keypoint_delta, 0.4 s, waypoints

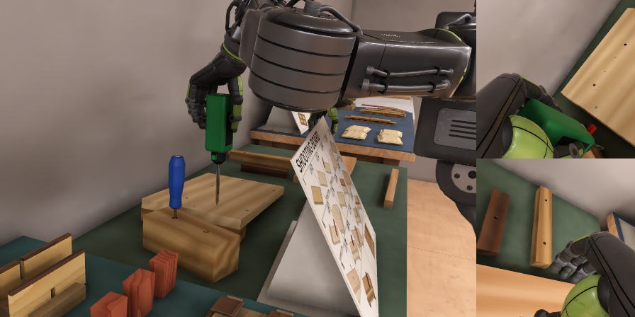R 289 264 1344, 0 100 1, -75 0 66, 47, tips 15 15 125, 21 78 125, 4 78 125, -12 79 122, -27 80 109. L -26 149 797, 3 100 -2, 70 -3 -72, 34, tips 27 -21 124, 20 -73 126, 4 -68 126, -13 -63 122, -28 -65 110. Base. Camera 408, 2 26 97, 100 -7 0

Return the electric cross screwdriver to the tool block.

R499500499503501498496501504t500499500i500501500m500499500r500500500l500500500 L484502429494501515516500492t499481495i500512498m501506498r500503499 B500500501
